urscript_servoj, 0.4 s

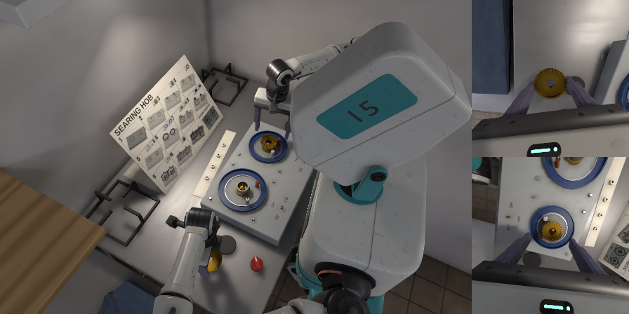R joints 94 82 -85 131 -84 96 -40, 322 -332 141, 0 0 -100, 100 -2 0, 97. L joints 104 37 -113 119 -88 72 -93, 378 137 59, 0 0 -100, 13 -99 0, 78. Torso joints 383. Base. Camera 184 416 1032, 20 -55 -81, -94 -33 -1
servoj([1.6410, 1.4324, -1.4833, 2.2879, -1.4625, 1.6829, -0.6905]) # right
rq_move(61) # right
servoj([1.8117, 0.6448, -1.9802, 2.0735, -1.5293, 1.2485, -1.6311]) # left
rq_move(99) # left
set_torso([0.383])
set_base([0.000, 0.000, 0.0000])

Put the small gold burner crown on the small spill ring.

servoj([1.5773, 1.6597, -1.5121, 2.2807, -1.5312, 1.6193, -0.9159]) # right
servoj([1.8370, 0.3912, -1.8749, 1.9703, -1.4205, 1.2936, -1.5019]) # left
rq_move(119) # left
set_base([0.000, 0.000, -0.0001])
